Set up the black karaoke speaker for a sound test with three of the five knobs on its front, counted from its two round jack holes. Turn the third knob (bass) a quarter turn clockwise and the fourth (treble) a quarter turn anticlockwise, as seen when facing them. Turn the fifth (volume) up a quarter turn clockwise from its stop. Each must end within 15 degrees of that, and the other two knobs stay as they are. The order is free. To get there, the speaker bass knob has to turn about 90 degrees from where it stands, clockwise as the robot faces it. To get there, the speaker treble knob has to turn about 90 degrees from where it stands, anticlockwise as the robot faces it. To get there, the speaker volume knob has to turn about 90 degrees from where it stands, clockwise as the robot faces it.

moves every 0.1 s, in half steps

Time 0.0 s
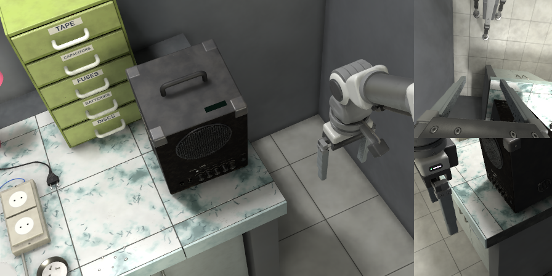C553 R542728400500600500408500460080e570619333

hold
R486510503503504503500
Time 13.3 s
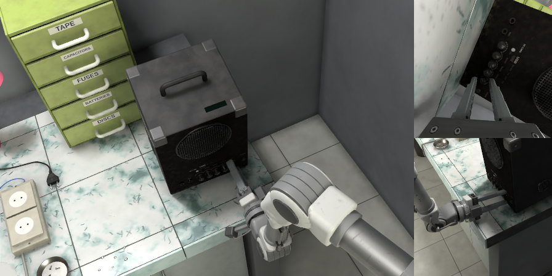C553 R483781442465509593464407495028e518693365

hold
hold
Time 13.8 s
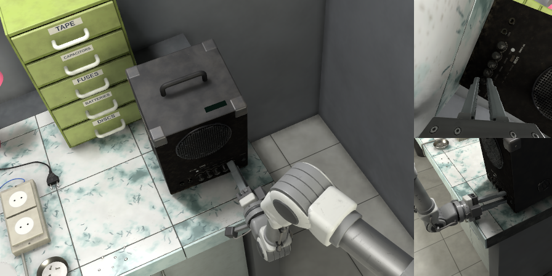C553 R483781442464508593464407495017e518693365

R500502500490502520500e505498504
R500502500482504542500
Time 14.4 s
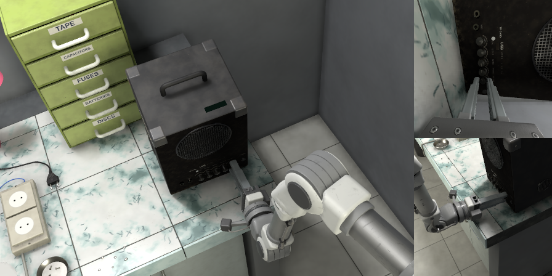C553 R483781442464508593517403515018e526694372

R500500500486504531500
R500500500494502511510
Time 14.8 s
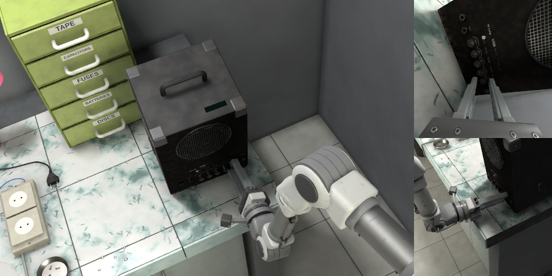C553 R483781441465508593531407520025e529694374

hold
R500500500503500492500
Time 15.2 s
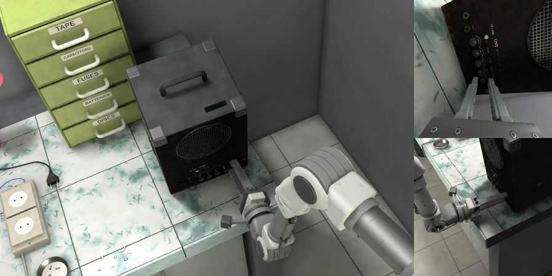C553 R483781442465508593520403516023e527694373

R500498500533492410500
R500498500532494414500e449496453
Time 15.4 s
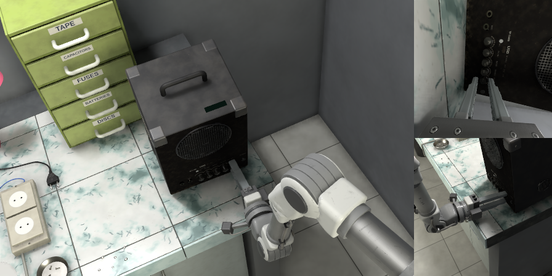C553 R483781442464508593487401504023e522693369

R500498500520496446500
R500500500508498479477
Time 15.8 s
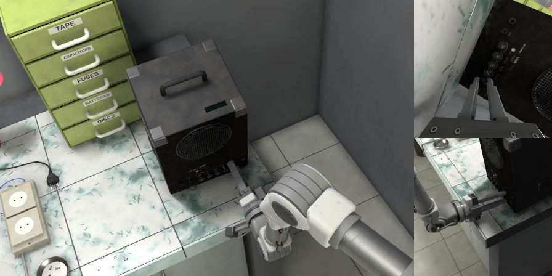C553 R483781442464508593464407494018e518693365

hold
R500502500496502505500
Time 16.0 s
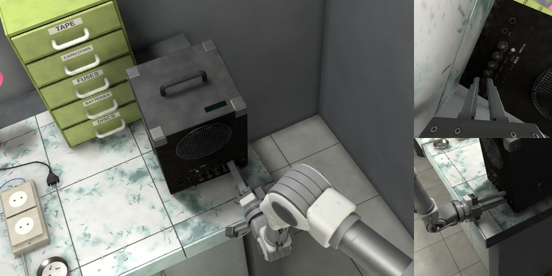C553 R483781442464508593464407494017e518693365

R500502500490502522500
R500502500482504542500
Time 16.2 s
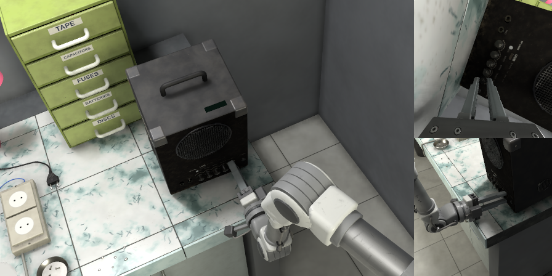C553 R483781442464508593474403498017e519693366

R500502500475506561500
R500502500471508572500
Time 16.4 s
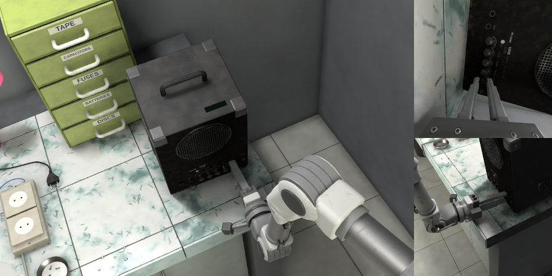C553 R483781442465508593498400508018e522693369

R500502500473506567500
R498502499478504554500
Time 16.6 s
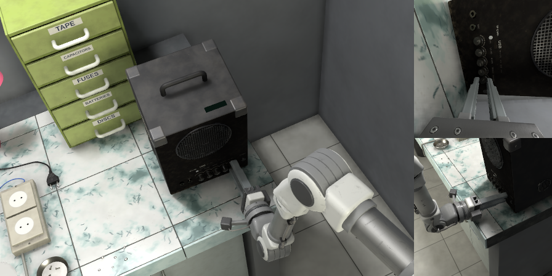C553 R483781442464508593522404517017e527693373

R498500499488502532500
R498500499496502511511
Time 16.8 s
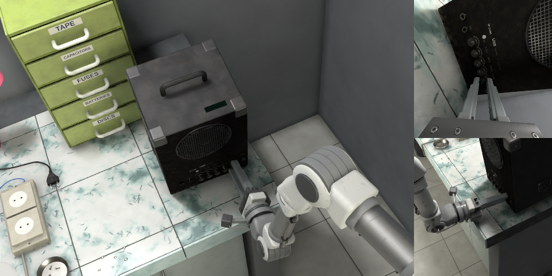C553 R483781442465508593531407520017e529694375

hold
hold
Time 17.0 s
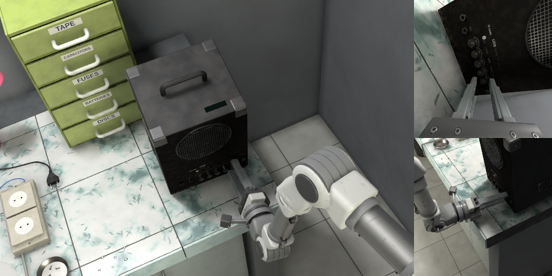C553 R483781441465508593531407520028e529694374

hold
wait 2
R505498491
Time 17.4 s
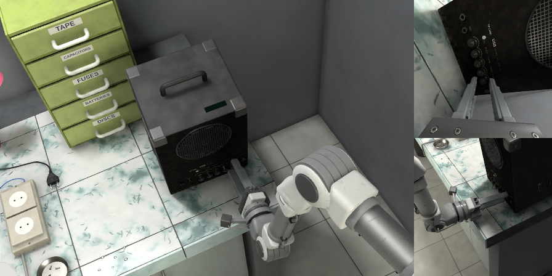C553 R483781442465509593531407520028e529694374

R510496478500500500512e494486493
R515490461
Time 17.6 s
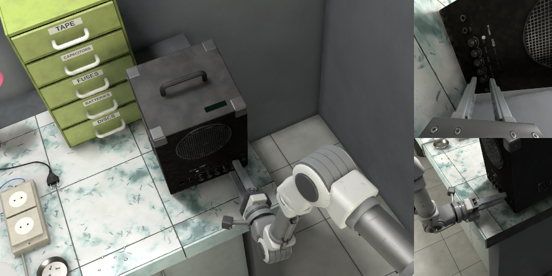C553 R484781439465509593531407520037e528693374

R517484449500500500525
R521476444
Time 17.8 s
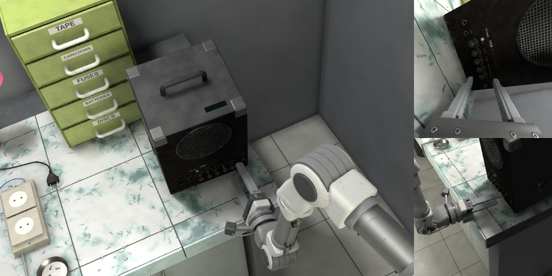C553 R486779434465509593530407520054e528690373

R521468444500500500526
R519462449
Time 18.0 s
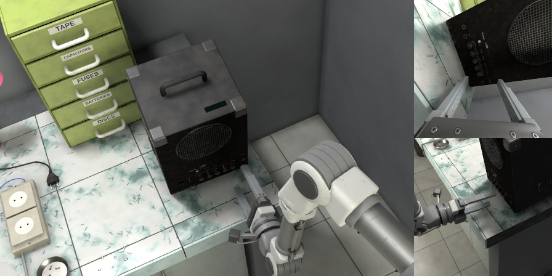C553 R488776428465509593530407520076e528686372

R517462455
R512470468
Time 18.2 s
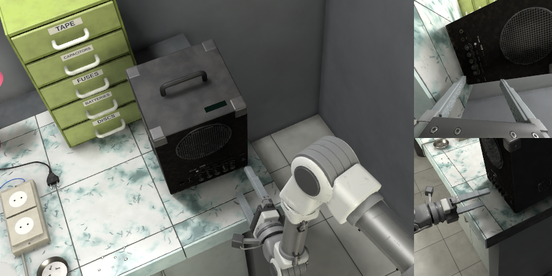C553 R490772423465509593530407521080e528682371

R506482483
R502492494
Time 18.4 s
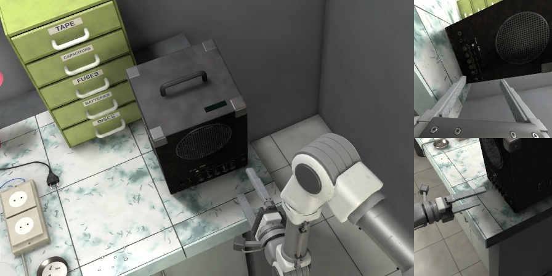C553 R491770421465509593530407521080e528680371

hold
R500500500
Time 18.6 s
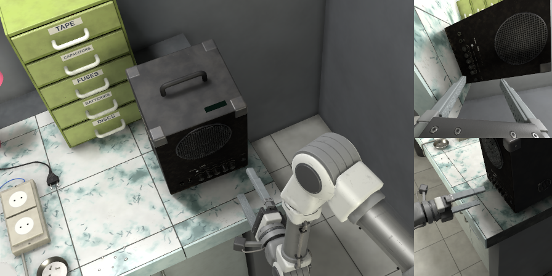C553 R491769421465509593530407520080e528680371

hold
hold
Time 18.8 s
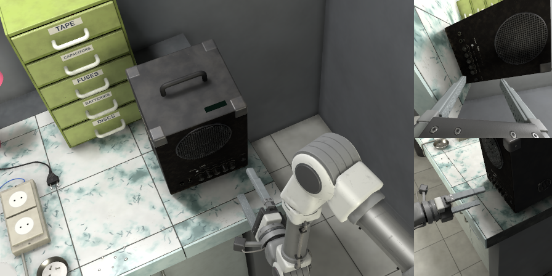C553 R491769421465509593530407520080e528680371

hold
hold
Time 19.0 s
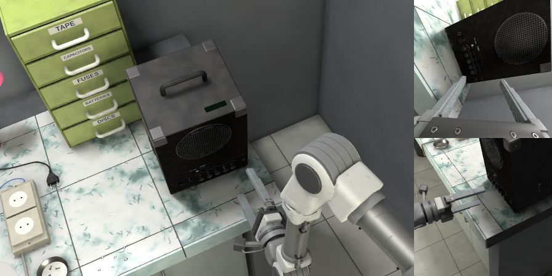C553 R491769421465509593530407520080e528680371

hold
hold
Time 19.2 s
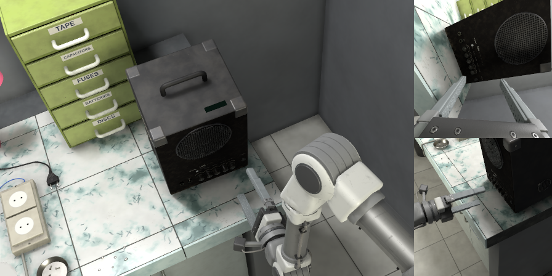C553 R491769421465509593530407520080e528680371

done
